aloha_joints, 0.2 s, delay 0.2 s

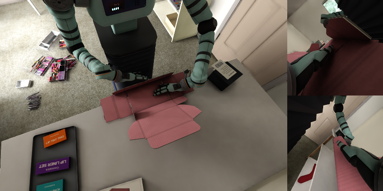R joints -7 14 -21 122 72 -80 -27, 291 -51 809, 10 29 -95, 31 90 30, 22, tips 46 87 63, 22 118 85, 10 124 90. L joints 34 40 -50 79 128 -68 -63, 395 103 763, -11 -32 -94, 6 94 -33, 25, tips 46 -87 62, 21 -120 81, 2 -130 84. Torso joints 276. Base. Camera 656 -141 1473, -38 15 -91, 36 93 0
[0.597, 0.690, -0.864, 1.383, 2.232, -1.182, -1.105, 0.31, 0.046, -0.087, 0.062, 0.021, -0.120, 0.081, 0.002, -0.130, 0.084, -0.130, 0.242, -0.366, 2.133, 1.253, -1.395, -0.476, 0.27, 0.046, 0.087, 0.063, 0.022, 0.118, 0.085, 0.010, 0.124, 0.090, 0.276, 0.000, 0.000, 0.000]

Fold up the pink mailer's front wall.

[0.621, 0.687, -0.908, 1.375, 2.172, -1.171, -1.054, 0.12, 0.047, -0.086, 0.062, 0.023, -0.115, 0.086, 0.003, -0.098, 0.107, -0.027, 0.232, -0.375, 2.094, 1.192, -1.492, -0.326, 0.31, 0.047, 0.087, 0.063, 0.023, 0.120, 0.082, 0.001, 0.132, 0.082, 0.276, 0.000, 0.000, 0.000]
